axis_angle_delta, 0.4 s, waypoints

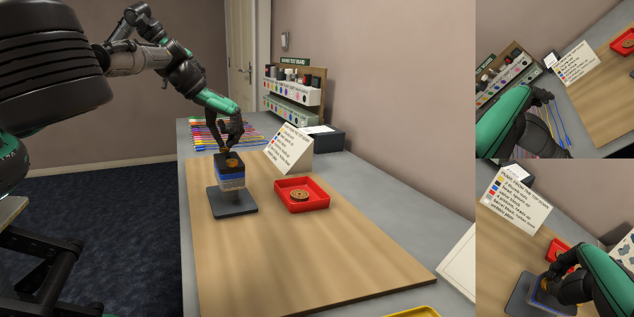R 565 63 957, 0 0 -100, 100 -6 0, 3, tips 15 40 124, 23 58 126, 6 58 125, -10 40 66, -22 39 59. L 488 325 1067, 0 0 -100, -100 0 0, 96, tips 15 12 123, 21 -106 124, 4 -106 125, -12 -107 122, -28 -104 102. Camera 472 -537 1165, 19 90 -39, 98 -22 -3

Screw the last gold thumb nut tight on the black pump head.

right position: 0.0 0.0 -0.8; rotation: 0.00 0.01 -1.00 52.0; gripper: 1.9; thumb: 0.3 -1.6 0.3; index: 0.0 0.0 0.0; middle: 0.0 0.1 0.1; little: 0.0 0.0 0.0
left position: 0.1 0.0 0.0
